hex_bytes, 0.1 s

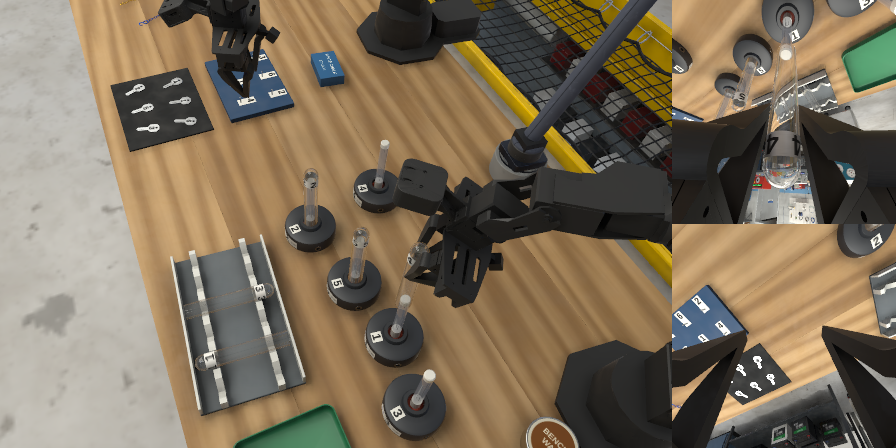R -123 578 710, 4 100 0, -10 0 -99, 66. L 119 558 341, -48 87 14, -28 0 -96, 22. Camera 782, 3 81 58, 100 -4 0

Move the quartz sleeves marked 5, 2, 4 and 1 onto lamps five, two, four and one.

80080080080080080000079D7F476A800800800B86
